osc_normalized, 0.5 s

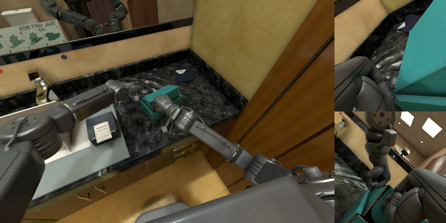R 564 -81 108, 60 24 -76, 69 33 65, 0, tips 18 37 68, 14 41 105, 5 37 62, -8 34 56, -18 32 50. L 664 -20 66, 4 -18 -98, -86 50 -13, 0, tips 18 -37 68, 14 -41 105, 5 -37 63, -8 -34 56, -19 -33 50. Base. Head -15 52. Camera 127 -20 623, 59 -16 -79, -26 -97 0

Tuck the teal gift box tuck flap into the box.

[-0.047, -0.019, -0.119, 0.000, 0.000, 0.000, 1.00, 0.000, 0.000, 0.000, 0.000, 0.000, 0.000, 0.000, 0.000, 0.000, 0.000, 0.000, 0.000, 0.000, 0.000, 0.000, 0.000, 0.000, 0.000, 0.000, 0.000, 0.000, 1.00, 0.000, 0.000, 0.000, 0.007, 0.003, -0.001, 0.000, 0.000, 0.000, 0.000, 0.000, 0.000, 0.000, 0.000, 0.000, 0.000, 0.000, 0.000, 0.000, 0.000]
